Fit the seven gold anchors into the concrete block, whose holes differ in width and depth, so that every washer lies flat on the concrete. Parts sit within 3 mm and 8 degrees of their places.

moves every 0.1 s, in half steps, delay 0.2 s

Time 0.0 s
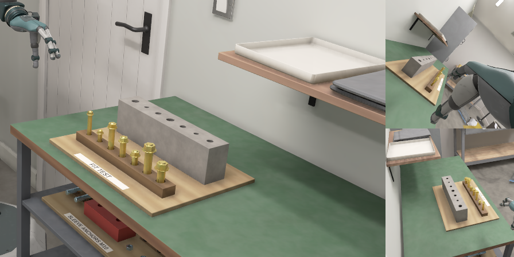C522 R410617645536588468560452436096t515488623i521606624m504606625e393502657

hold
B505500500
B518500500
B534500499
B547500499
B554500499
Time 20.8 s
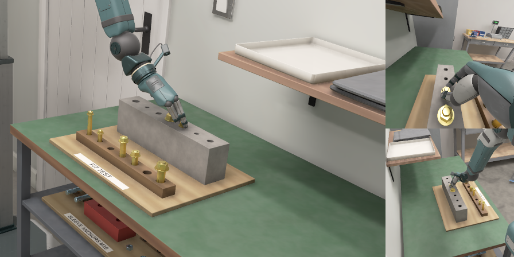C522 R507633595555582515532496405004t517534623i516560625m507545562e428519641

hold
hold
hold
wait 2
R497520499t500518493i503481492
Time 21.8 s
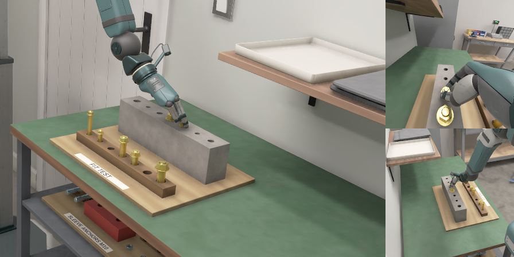C522 R508633595554583516533497406006t518532623i516560625m507545562e428519641

R490456501t498492500i499508500
R458456508500502500500t498494501i499506501m500498507
R427468517500504500500m499498508
R406482522501506502500m499499508
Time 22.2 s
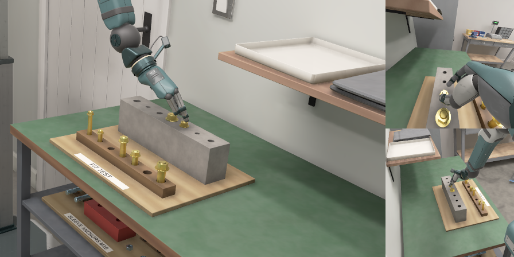C522 R506627595554583516532497405017t517525624i515569625m507545564e427514641

R399494526503508501500t499500500i500499500m500500502
R397500525503508503500m500500502
R397502525501508504500m500500502
R397500525501508504500
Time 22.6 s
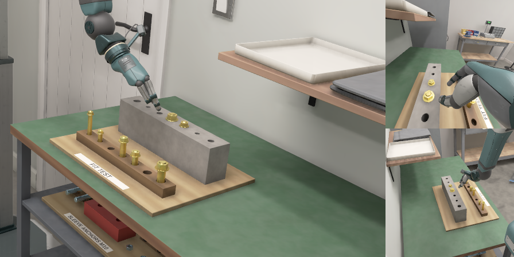C522 R486624600555583513527497404019t516523624i515571626m506543572e421502641

R397502527503510503500
R397502525503510503500
R398506524501510502500
R412524520501510502500
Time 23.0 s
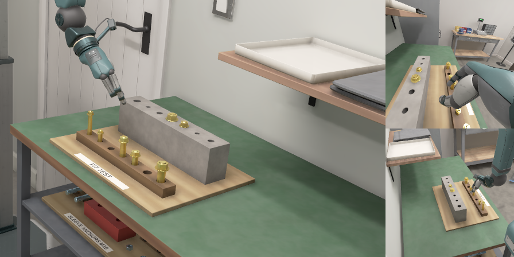C522 R465624605553584511521499402018t515523624i515570626m506543574e416496639

R432540517501508502500
R459544510
R484536503500502500500
R496522499
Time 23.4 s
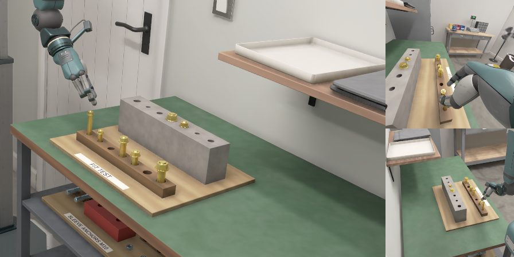C522 R447630609553585508515500401018t515523624i515570626m506543574e413499633

hold
hold
hold
hold
R500510500t500504500i500494500
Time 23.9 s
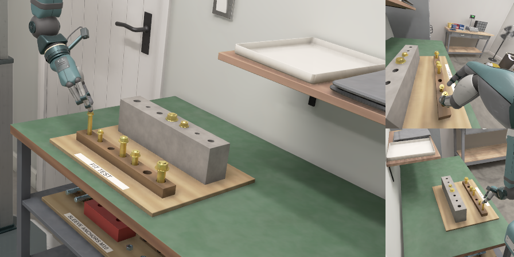C522 R447633609553584507514500401018t515523624i515570626m506543574e413502632

R501518497
R501520497t500504500i500493499
R501516497t500504500i501493499
R500510500t500504500i501494500
R500506500
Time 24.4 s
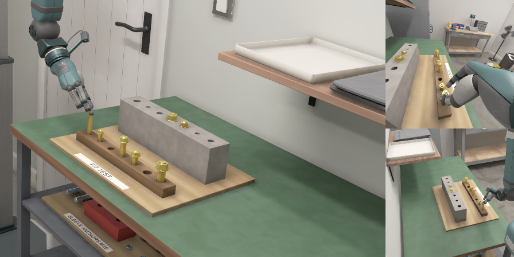C522 R447636609553584507514500401011t516527624i515564625m506543574e414506631

Rt499504500i500496500
Rt499504500i500495500
Rt500499500i500499500
Rt501503499i501496498
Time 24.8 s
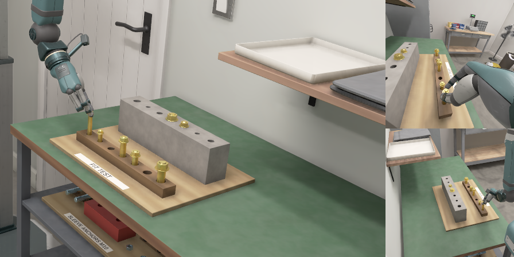C522 R447637609553584507514500401005t515531624i516558626m506543574e414507631

Rt501506498i501494497m500500497
hold
Rt500507499m500500497
R500496500t500505499i501496499m500500497
